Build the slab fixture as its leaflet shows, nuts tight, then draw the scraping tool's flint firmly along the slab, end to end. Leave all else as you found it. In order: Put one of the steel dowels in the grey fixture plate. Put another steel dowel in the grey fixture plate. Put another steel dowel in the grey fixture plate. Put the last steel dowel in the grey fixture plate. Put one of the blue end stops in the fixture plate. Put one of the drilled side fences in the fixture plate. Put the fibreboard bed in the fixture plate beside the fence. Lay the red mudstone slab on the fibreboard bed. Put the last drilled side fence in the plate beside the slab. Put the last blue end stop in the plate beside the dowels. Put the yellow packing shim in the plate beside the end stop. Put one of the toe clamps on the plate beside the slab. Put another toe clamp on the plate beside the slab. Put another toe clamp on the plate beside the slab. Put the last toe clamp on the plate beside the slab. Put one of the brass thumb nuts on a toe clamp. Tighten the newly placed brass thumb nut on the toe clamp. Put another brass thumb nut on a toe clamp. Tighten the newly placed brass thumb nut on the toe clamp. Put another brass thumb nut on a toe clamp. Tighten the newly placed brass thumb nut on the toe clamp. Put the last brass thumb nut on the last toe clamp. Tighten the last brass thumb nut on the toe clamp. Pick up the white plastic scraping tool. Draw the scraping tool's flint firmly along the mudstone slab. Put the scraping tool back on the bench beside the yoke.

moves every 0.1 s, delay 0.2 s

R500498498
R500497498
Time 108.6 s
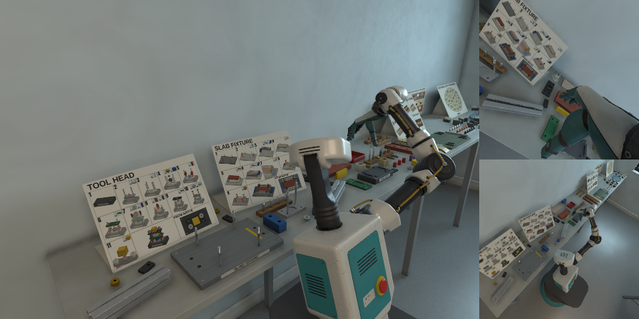C520 R626595563500600500435500576096t515488623i521606624m504606625r487607622l472604602e658599488

R500493498e501497501
R500489497e502493500
R501484497501500500500e503489500
R500482497e503485499
R500478498e503479498
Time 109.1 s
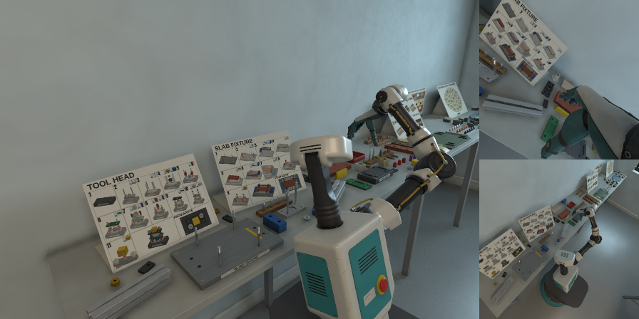C520 R626593563500600500435500576096t515488623i521606624m504606625r487607622l472604602e659596487

R500474498e503473497
R500471498e503467495
R500469498e501462493
R500469499e501462493
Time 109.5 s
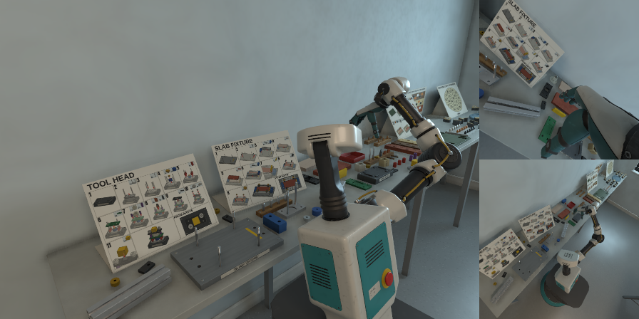C520 R627585562500600501435499576096t515488623i521606624m504606625r487607622l472604602e660588486

R499471499e501467495
R499473499501500501500e503472497
R499475499e503474498
R499476499e502473498
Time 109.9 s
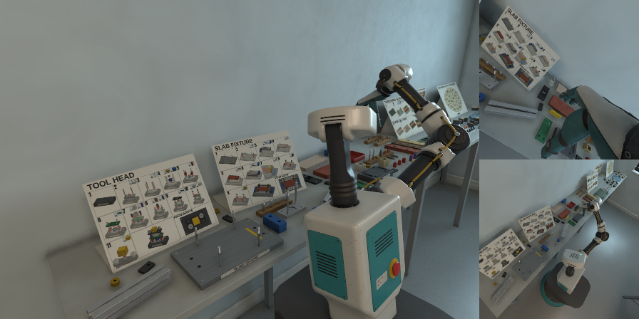C520 R627574562500600500435500576096t515488623i521606624m504606625r487607622l472604602e661572482

R499476499e501473498
R499477499e502475498
R499477499e501473498
R500478499e501475499
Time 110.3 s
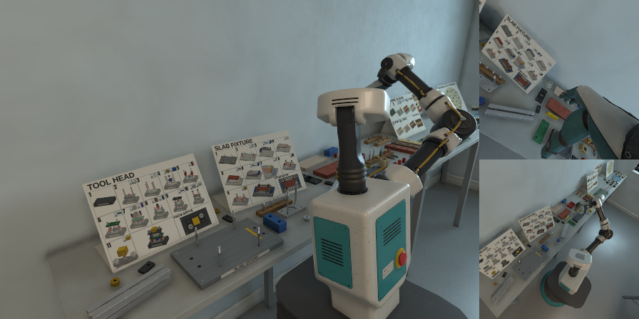C520 R627565562499600501435499576096t515488623i521606624m504606625r487607622l472604602e662561481

R499478499e501476499
R499479499500500500500e501476499
R499478500e500474499
R498478500e500475499
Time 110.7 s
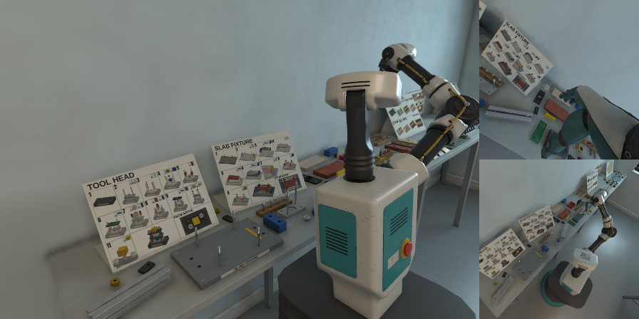C520 R627556562499600501435499576096t515488623i521606624m504606625r487607622l472604602e662550479

R498477500e500475499
R499477499e500475499
R499478499e500476499
R499480499e500478500
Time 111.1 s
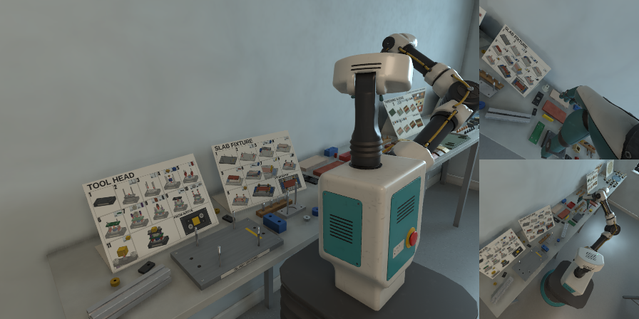C520 R627548562499600501435499576096t515488623i521606624m504606625r487607622l472604602e662539478

R498481500e501480501
R498479500e500478500
R498478500e500476500
R498479499500500499500e500477500
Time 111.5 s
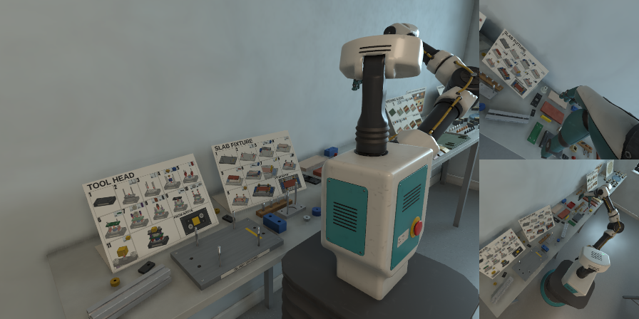C520 R627539562499600501435499576096t515488623i521606624m504606625r487607622l472604602e662527477

R498479499e501479501
R498477500e500476501
R498476500e500476501
R498476500e499475501
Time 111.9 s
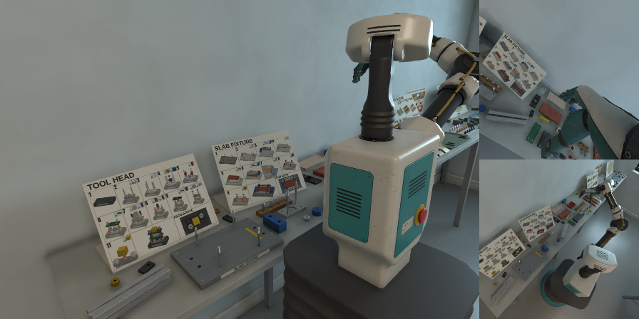C520 R627532562500600501435499576096t515488623i521606624m504606625r487607622l472604602e662520476

R498478500e500478501
R499479500e500480502
R499480500e501481502
R498479500e500479502
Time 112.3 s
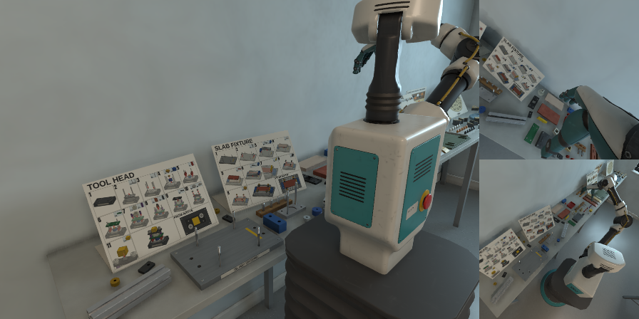C520 R626522563500600501435500576096t515488623i521606624m504606625r487607622l472604602e661508476

R498479500e500480502
R498479500e500480502
R498481500e501482503
R498483499499500500500e503486503
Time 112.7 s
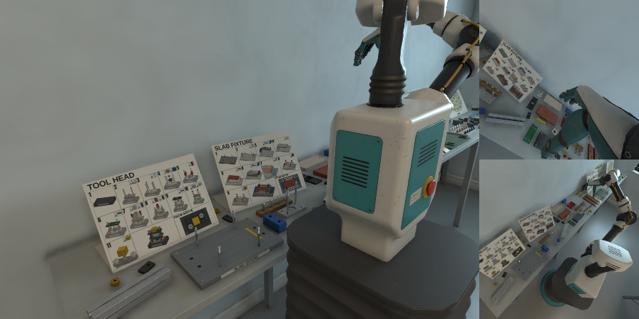C520 R626516563500600501435499576096t515488623i521606624m504606625r487607622l472604602e661501475

R498487499e504491504
R498491500e502495503
R498496500
hold
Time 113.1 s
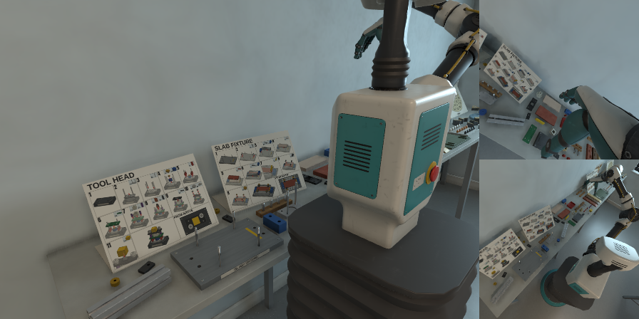C520 R626509563500600500435500576096t515488623i521606624m504606625r487607622l472604602e662495476

hold
hold
hold
hold
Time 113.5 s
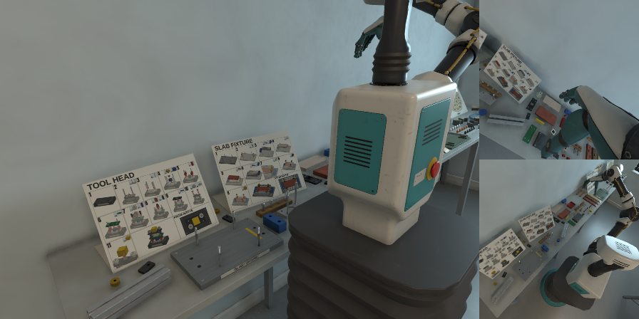C520 R626509563500600500435500576096t515488623i521606624m504606625r487607622l472604602e662494476

hold
R499501501500501500500
R501506503499502499500
R503512506498504499500
R505518510497505498500
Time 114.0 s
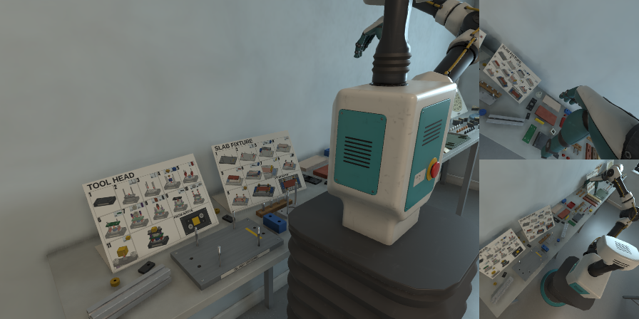C520 R627510563500600499436500577096t515488623i521606624m504606625r487607622l472604602e663495477

R506524513497507498500
R508530515496508498500
R508535516496510498500
R507540517495511497500
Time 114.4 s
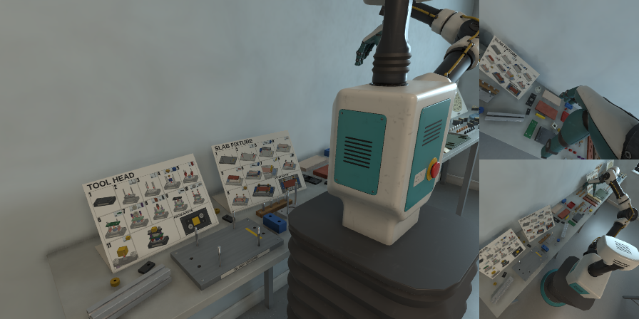C520 R629518568502600496442505581096t515488623i521606624m504606625r487607622l472604602e663499480

R505545519496513497500
R504549519496514496500
R502552519496514496500
R500554518497515496500
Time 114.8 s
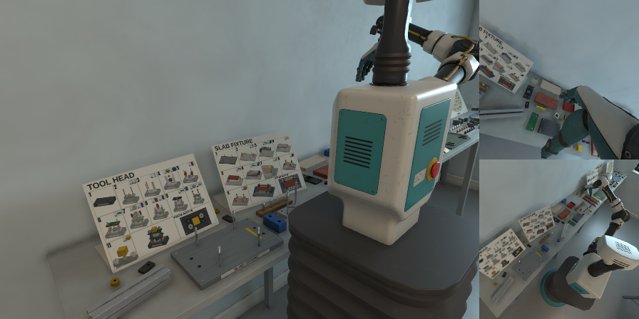C520 R632535575504599489456512589096t515488623i521606624m504606625r487607622l472604602e664512487

R497555516498516496500
R492556515499517497500e490555516
R490555513500517496500e487554514
R486553510501517497500e483555512
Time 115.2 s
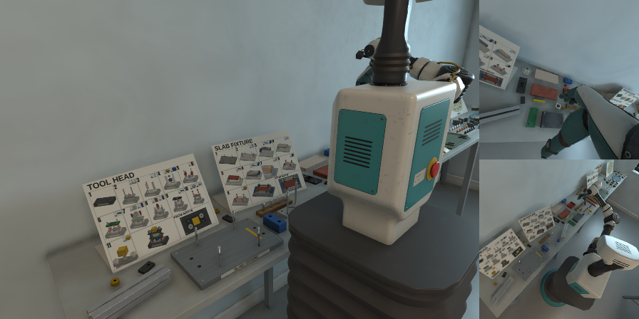C520 R632557582506599484476517596096t515488623i521606624m504606625r487607622l472604602e662530495

R484550508502516497500
R482548505503516498500
R479544503504516498500
R479539501505516499500
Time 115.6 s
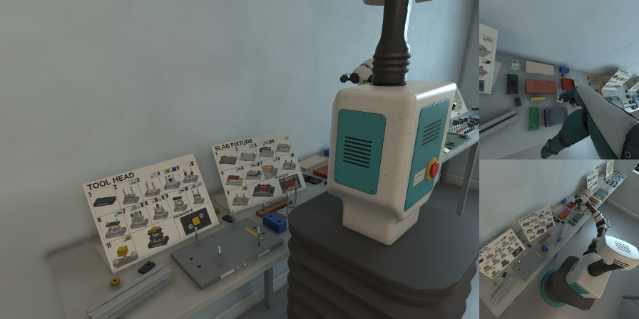C520 R627578587505599484499516599096t515488623i521606624m504606625r487607622l472604602e655550499

R477535499505515499500
R478531498505514499500
R478526496505513500500
R479522495506512500500
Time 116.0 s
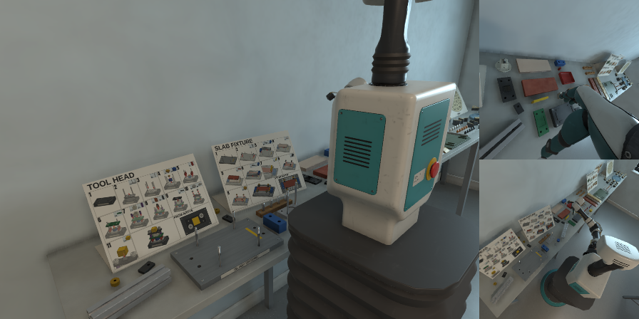C520 R617595587503599490523509597096t515488623i521606624m504606625r487607622l472604602e644573499

R481518494505510500500
R484514494504509501500
R486511495504507501500
R489507496503506501500
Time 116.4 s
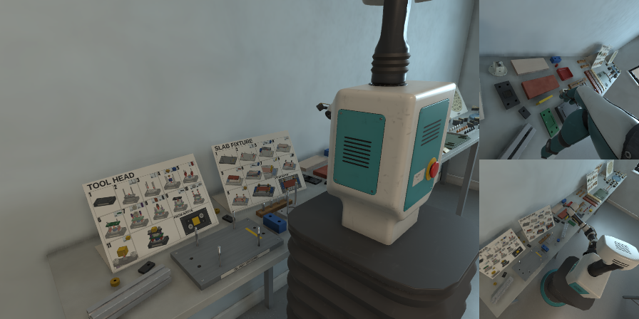C520 R610603585501600496536503593096t515488623i521606624m504606625r487607622l472604602e637581497

R492505496502504500500
R496501498
R498500498
hold
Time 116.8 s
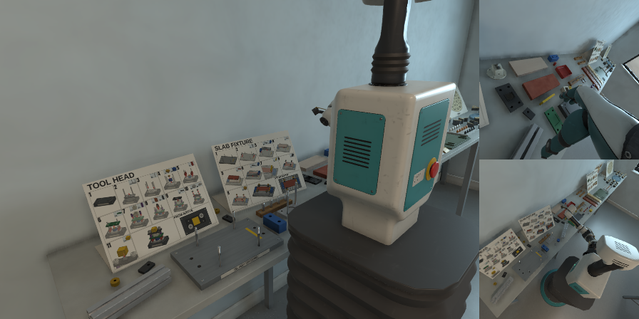C520 R607606584500600500543500590096t515488623i521606624m504606625r487607622l472604602e632587495

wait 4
R499497498
R499496498
hold
hold
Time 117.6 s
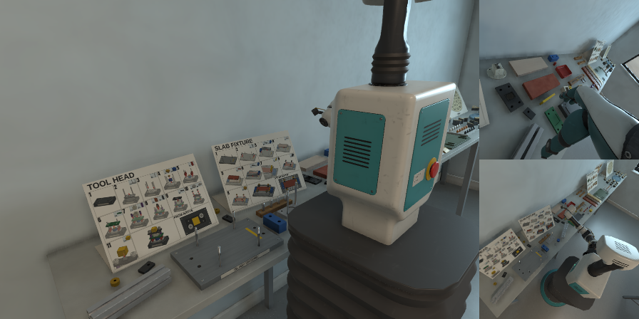C520 R606606584500600500543500590096t515488623i521606624m504606625r487607622l472604602e632587495

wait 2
Ri501500500r500494501l500499500
Ri502500500m501500500r500467498l502482507
Rm502500500r502438474l505451500
Ri502500500r502444453l507437475
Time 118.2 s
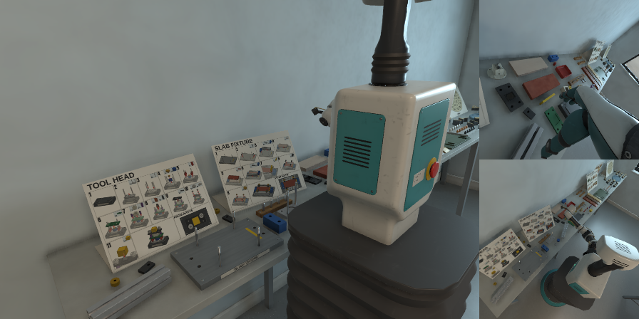C520 R606606584500600500543500590096t515488623i522605624m504606625r488603622l472603603e632587495

Rr503469452l505455452
Rr502493472l503483461
Rl500501481
Rr500500498l501500496
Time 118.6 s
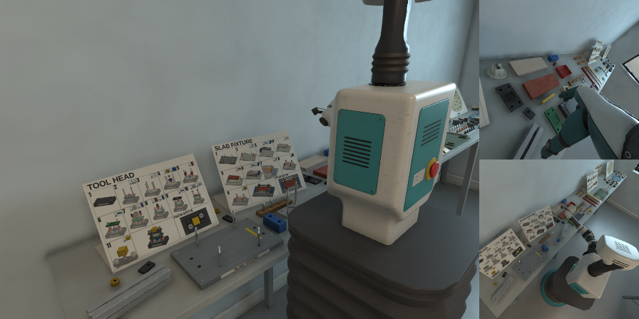C520 R606606584500600500543500590096t515488623i524605624m506606625r490540575l479537571e632587495

Rt500510501i500486501m500489500r500501496l500501496
R498498499t500512501i500485501m500488500
R498498499501501500500t500513501i500487500m500488500r500500497l500501498
R498499499t500512500i500489500m500488500
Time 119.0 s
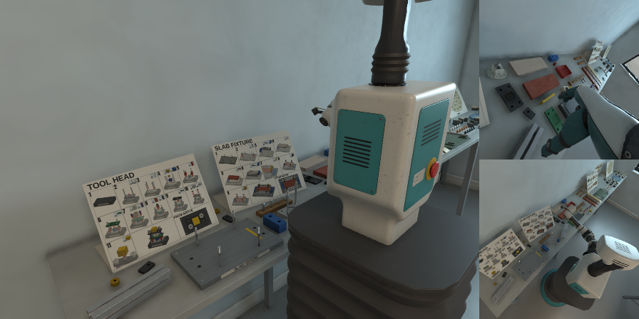C520 R606606584500600500543500590091t515493624i524597626m506600625r490540568l479539561e632587495

Rt500513500i500488500m500488500
Rt500512500i500488500m500488500
Rt500512500i500488500m500488500
Rt500511500i500489500m500488500
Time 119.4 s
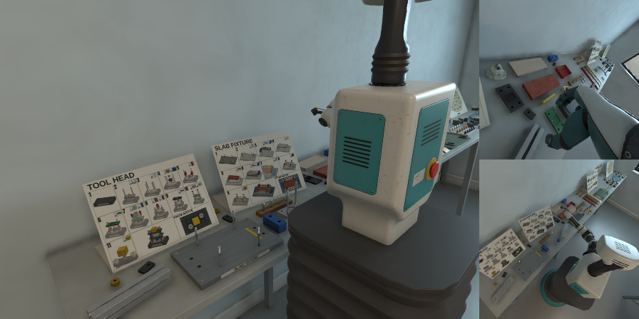C520 R606606584500600500543500590056t515511624i524580625m506583625r490540566l479539560e631588495

Rt500510500i500495500m500488500 B497503505
Rt500508500i500496500m500495500 B490509517
Rt500503500m501496500 B481517532
Rt500499500i500499500m500499500 B473524547
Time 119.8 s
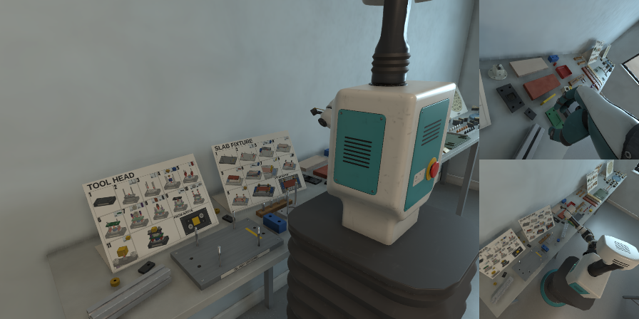C520 R603607584500600500542500591032t515523624i524570626m506570625r490540566l479539560e629588494

R499494493t500506499i499495499m500495499r500500499l500500499 B465531559
Rt500502500i500499500m500499500l500499500 B460535568
B457537573
Rl500500501 B455538576
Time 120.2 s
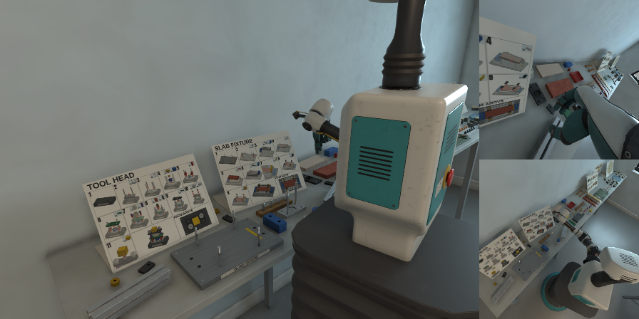C520 R578606570500600500529500596026t515526624i523567625m506567625r490540566l479539559e620588487

Rt500499500i500501500m500501500 B456537573
B459534568
B465530560
B473524548
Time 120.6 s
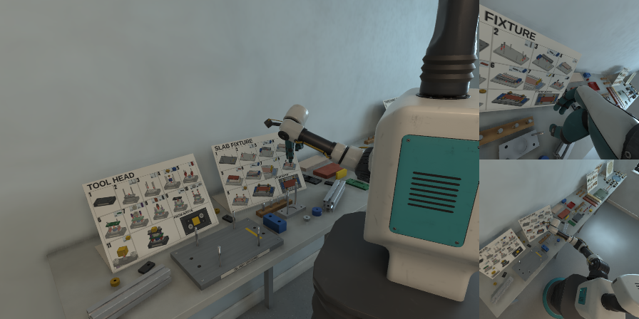C520 R544606544500600500508500600027t515526624i524568625m506568625r490540566l478539560e602588472

B482517533
B490509516
hold
hold
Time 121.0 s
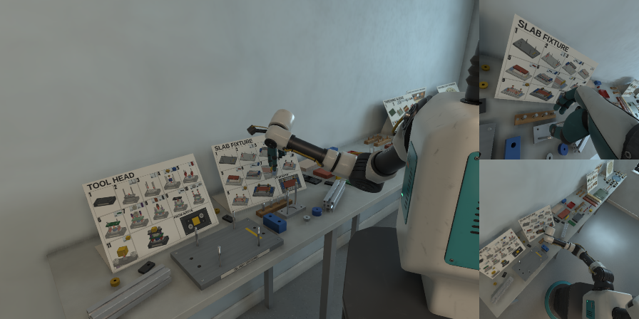C520 R528606526500600501496499600028t515525624i524568625m506568625r490540566l478539560e592588461

hold
hold
hold
hold
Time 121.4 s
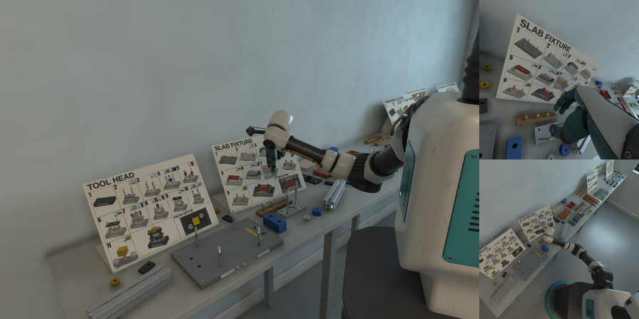C520 R527607527500600500496500600028t515525624i524568625m506568625r490540566l478539560e592588460

hold
hold
hold
hold
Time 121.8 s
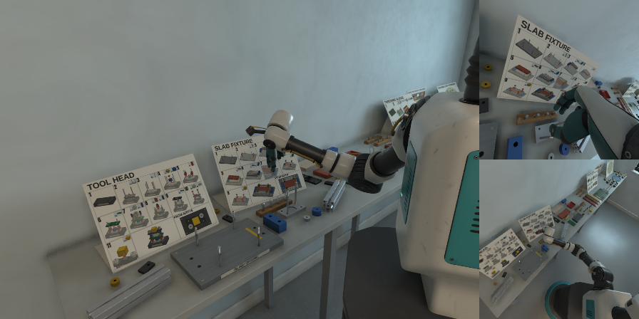C520 R527606526500600500496500600028t515525624i524568625m506568625r490540566l478539560e592588460

R495515501500498500500
R490533504500497500500
R486548507500496500500
R485549508500495500500
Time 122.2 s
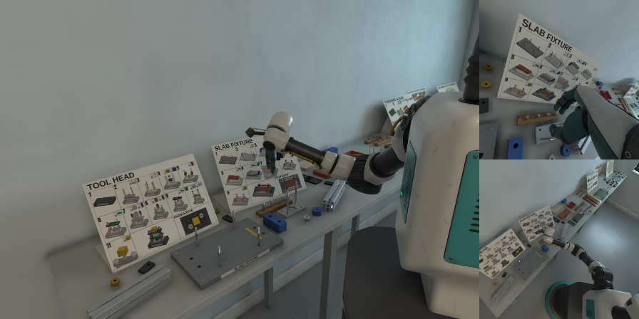C520 R526610527500600500494500600028t515525624i524568625m506568625r490540566l478539560e591589459

R486550508500495500500
R487547507501495500500
R490540505501496500500
R494532503
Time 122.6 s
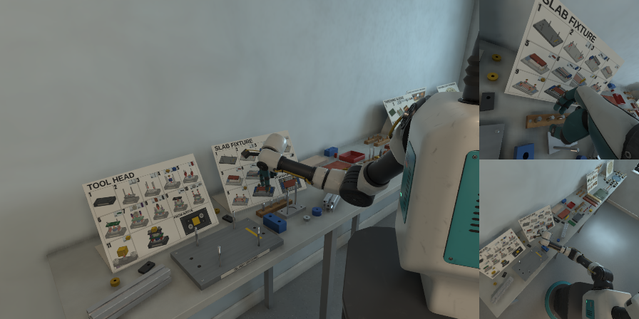C520 R521630530500600499488501599028t515525624i524568625m506568625r490540566l478539560e584595453

R498518501
hold
R500499499
hold
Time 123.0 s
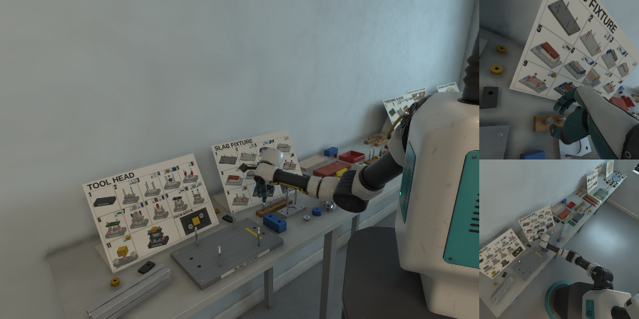C520 R518642532501600499485501599028t515525624i524568625m506568625r490540566l478539560e579597449

hold
R500510498
R500522498501499501500
R501526498
R501520498
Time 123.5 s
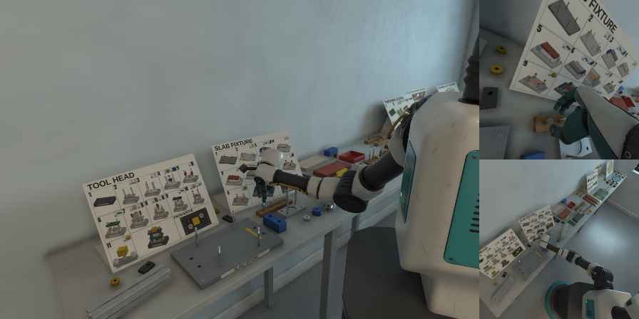C520 R518643532500600500485500599028t515525624i524568625m506568625r490540566l478539560e578597449

R501510498
R500503498
hold
hold
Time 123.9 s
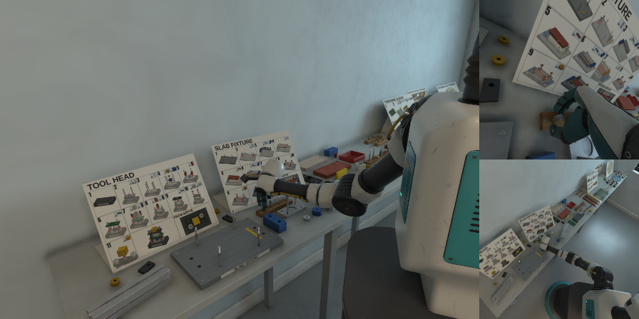C520 R518652531500600500484500599028t515525624i524568625m506568625r490540566l478539560e577599447

hold
Rt500505500i500495500m500495500
hold
Rt500505500i500495500m500495500
Rt500504500i500495500m500495500
Rt500504500i500495500m500495500
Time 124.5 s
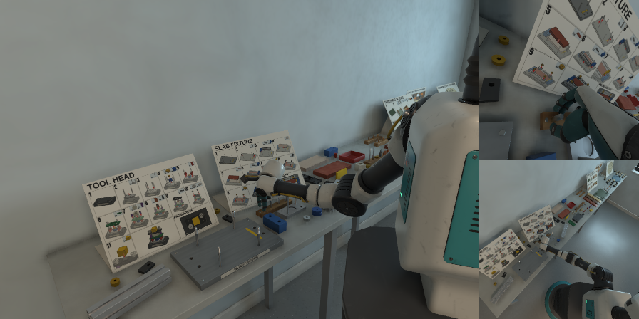C520 R518652531499600500484499599021t515529624i524565625m506565625r490540566l478539560e577599446

Rt500504500i500495500m500495500
Rt500504500i500494500m500495500
Rt500504500i500494500m500495500
Rt500505500i500494500m500494500
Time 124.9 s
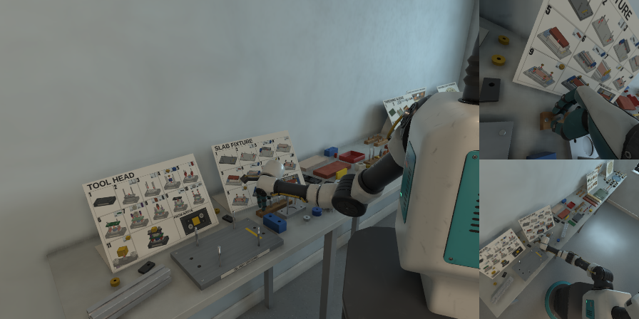C520 R518652531499600500484499599011t515533624i524559626m506559625r490540566l478539560e577599446

Rt500502499i500499499m500498499
Rt500506498i499498499m500497498r500500499l501500499
Rt501511496i499497498m500495497r500500497l501500497
Rt500509497i499498499m500496497
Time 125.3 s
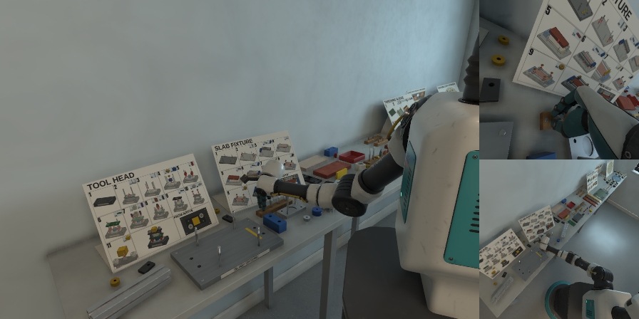C520 R518652531499600501484499599005t515535625i524553625m506556626r490540566l478539560e577599446

Ri499497499m499495498r500500497l501500497
Rr500500497l501500497
Rt500507498
Rr500500497l500500498
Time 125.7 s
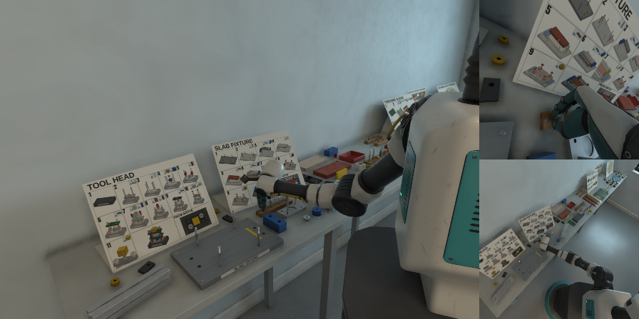C520 R518652531500600500484499599004t515537624i523554625m506556626r490540562l479539557e577599446

Rm500494497r500501497l500500498
hold
hold
Rm500495498r499501499l500501499
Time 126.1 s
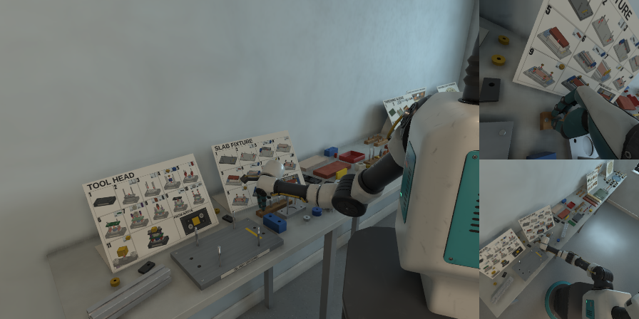C520 R518652531499600500484499599003t515536624i523554625m506556626r490540559l479539554e577599446

hold
hold
R500486499i500497499r500501499l500501499
R499473498
R495463495501502500500
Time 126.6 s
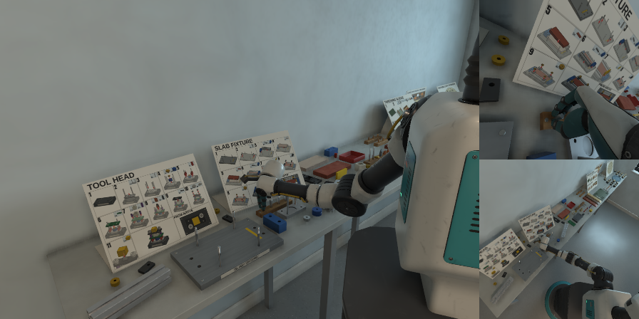C520 R518652531500600500484500599003t515536624i523553625m506556626r490541557l478540552e577599446

R490465490501505499500
R483471484501507499500
R479480482501508499500t499509497m500494497r500501499
R484489486501506500500t499507498i499498499
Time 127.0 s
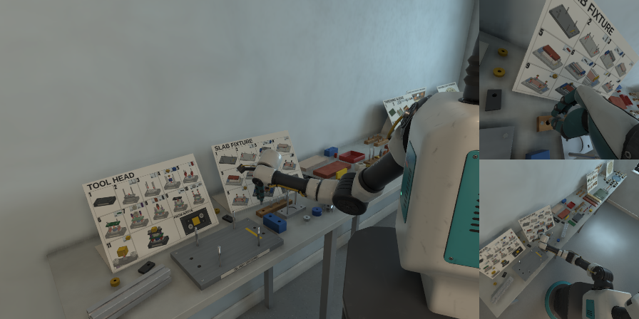C520 R515639529500600502489498599003t515536624i524553625m506556626r490542557l478541552e578598447

hold
hold
hold
hold
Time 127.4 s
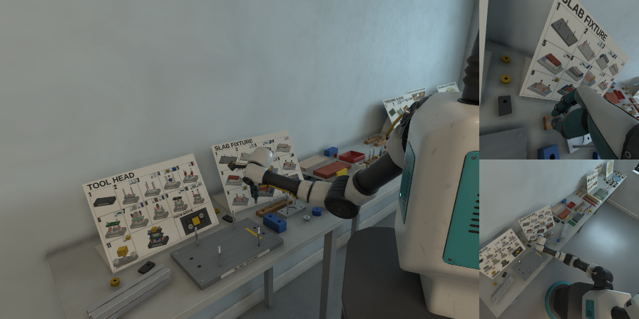C520 R510636525500600503495497600003t515536624i524553625m507556626r490543556l478541552e572599444

hold
hold
B498502500
B496504499
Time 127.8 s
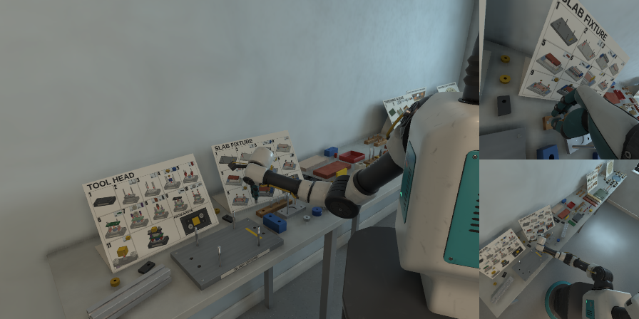C520 R511636525500600503495497600003t515536624i523553625m507556626r490543556l478541552e572599445

B496504499
hold
hold
hold
